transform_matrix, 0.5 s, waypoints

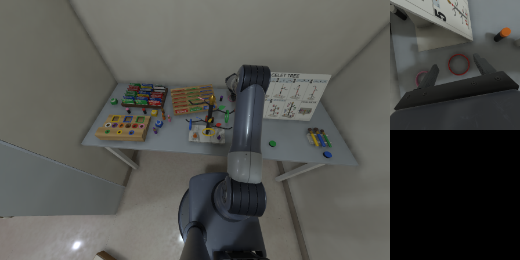R 649 -183 72, 2 -50 -87, -100 -2 0, 87. Base. Camera 12 152 742, 54 -1 -84, -1 -100 0
matrix: 0.019 -1.000 0.016 0.649 -0.865 -0.025 -0.501 -0.183 0.502 -0.004 -0.865 0.072; gripper: 0.087
base: 0.000 0.000 0.000

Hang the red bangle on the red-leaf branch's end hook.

matrix: 0.019 -1.000 0.016 0.647 -0.865 -0.025 -0.501 -0.183 0.502 -0.004 -0.865 0.016
